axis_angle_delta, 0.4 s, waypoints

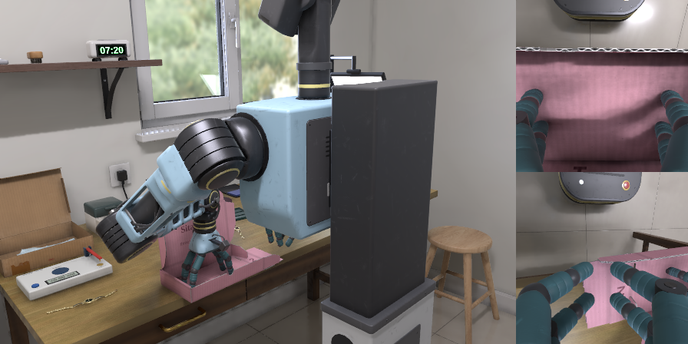R 353 -203 65, 0 31 -95, -1 95 31, 16, tips 19 -16 131, 19 16 131, -19 16 131, -19 -16 131. L 403 21 13, 0 0 -100, -1 100 0, 112, tips 19 66 131, 19 -66 131, -19 -66 131, -19 66 131. Base. Camera -535 674 584, 72 -65 -25, -67 -74 -3

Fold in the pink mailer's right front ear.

right position: 0.4 0.7 -3.7; rotation: 0.10 0.97 0.24 0.5; gripper: 1.6; thumb: 0.0 0.0 0.0; index: 0.0 0.0 0.0; middle: 0.0 0.0 -0.1; ring: 0.0 0.0 -0.1
left position: 0.0 0.0 -0.8; rotation: 0.32 0.95 -0.06 0.3; gripper: 10.2; thumb: -0.1 -0.4 0.1; index: 0.0 0.4 0.2; middle: 0.0 0.4 0.2; ring: 0.0 -0.6 0.2
base: 0.0 0.0 0.0
